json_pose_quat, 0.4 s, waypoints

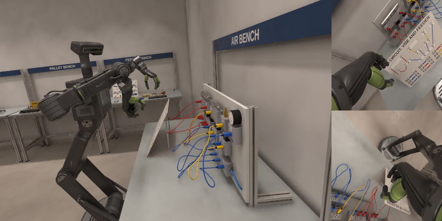R 375 -364 321, 67 28 -69, -73 11 -67, 15, tips 17 26 107, 17 68 108, 6 44 74, -10 40 66, -21 39 60. L 403 162 365, -3 1 -100, -94 34 3, 44, tips 15 -17 125, 21 -77 125, 4 -77 125, -13 -77 121, -28 -79 109. Base. Camera 499 -1271 554, -1 97 -25, 99 -2 -11
{"right": {"position": [0.375, -0.364, 0.321], "rotation": [0.366, -0.648, 0.651, -0.151], "gripper": 0.015, "thumb": [0.017, 0.026, 0.107], "index": [0.017, 0.068, 0.108], "middle": [0.006, 0.044, 0.074], "ring": [-0.010, 0.040, 0.066], "little": [-0.021, 0.039, 0.060]}, "left": {"position": [0.403, 0.162, 0.365], "rotation": [0.008, 0.573, -0.820, -0.014], "gripper": 0.044, "thumb": [0.015, -0.017, 0.125], "index": [0.021, -0.077, 0.125], "middle": [0.004, -0.077, 0.125], "ring": [-0.013, -0.077, 0.121], "little": [-0.028, -0.079, 0.109]}, "base": [0.000, 0.000, 0.000]}

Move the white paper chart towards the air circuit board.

{"done": true}
